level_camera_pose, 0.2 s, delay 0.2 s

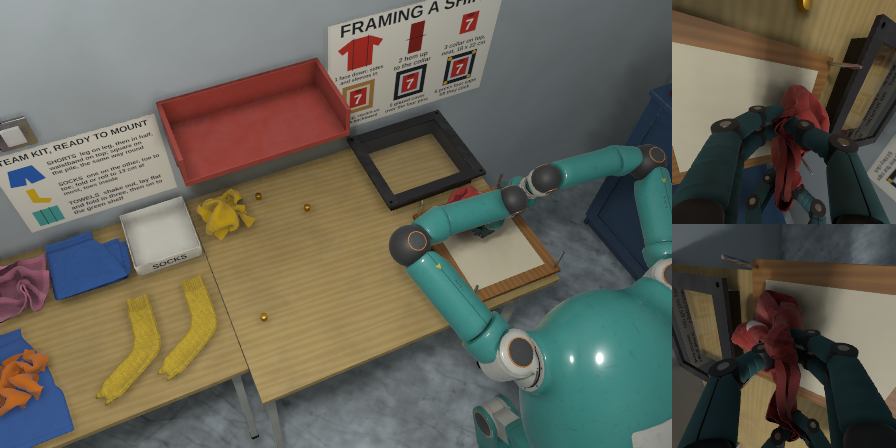R 492 1361 1067, -18 91 38, 50 42 -76, 1, tips 0 -9 143, 12 9 145, -12 9 145. L 395 1356 995, -17 91 38, -49 -41 77, 0, tips 0 6 142, 12 -8 144, -12 -8 145. Base. Camera 1491, 1 81 59, 100 -1 0
R623840517482591538550542424001t500500500i500500500m500500500 L599839499483591538451459577000t500500500i500500500m500500500 B500500500

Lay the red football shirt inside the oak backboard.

R624841515482591538550541424000t500519490i500486494m500485493 L600840497483591538452459578000t500484491i500515493m500515493
